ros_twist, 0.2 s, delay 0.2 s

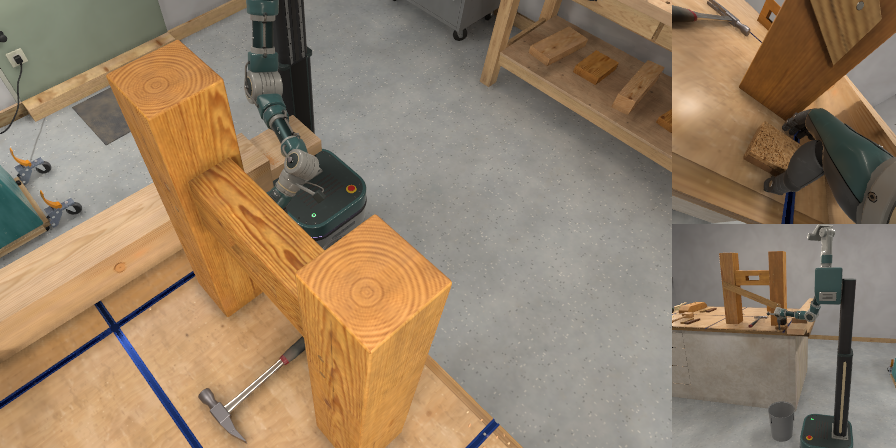R 486 -534 924, 0 -20 -98, 0 -98 20, 82, tips 15 -2 124, 21 95 126, 4 95 125, -13 96 122, -27 97 106. Camera 1265 -947 2204, -44 37 -82, 66 75 -1

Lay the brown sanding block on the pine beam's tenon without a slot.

twist: {linear: {x: -0.001, y: -0.002, z: -0.001}, angular: {x: 0.00, y: 0.00, z: 0.00}}
gripper: {position: 0.056}
thumb: {thumb_x: 0.000, thumb_y: -0.004, thumb_z: 0.001}
index: {index_x: 0.000, index_y: -0.005, index_z: 0.000}
middle: {middle_x: 0.000, middle_y: -0.008, middle_z: 0.000}
ring: {ring_x: 0.000, ring_y: -0.010, ring_z: 0.000}
little: {little_x: 0.000, little_y: -0.033, little_z: 0.003}
